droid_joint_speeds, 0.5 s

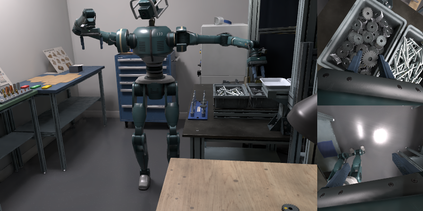R joints -1 108 31 116 -60 107 -144, 309 -368 1227, 0 0 -100, 0 -100 0, 110. L joints 104 104 -106 80 -86 59 -13, 364 692 1019, 48 10 -87, 21 -98 0, 42. Torso joints 461. Base. Camera 2158 184 1410, -95 -7 -30, -6 100 -4

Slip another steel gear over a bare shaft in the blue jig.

[0.00, 0.00, 0.00, 0.00, 0.00, 0.00, 0.00, 0.00, -0.02, 0.01, 0.05, 0.12, -0.08, 0.02, 0.11, 0.71, 0.000, 0.000, 0.000, 0.000]
